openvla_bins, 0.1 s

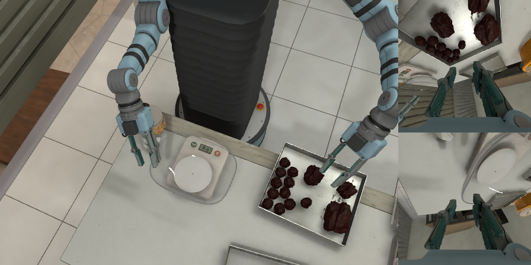R -143 73 976, 21 88 43, 95 -8 -29, 36. L 347 107 909, -42 74 52, 56 66 -49, 36. Camera 1860, -4 -42 -90

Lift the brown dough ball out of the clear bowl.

125 122 122 128 128 128 76 128 128 128 128 128 128 77
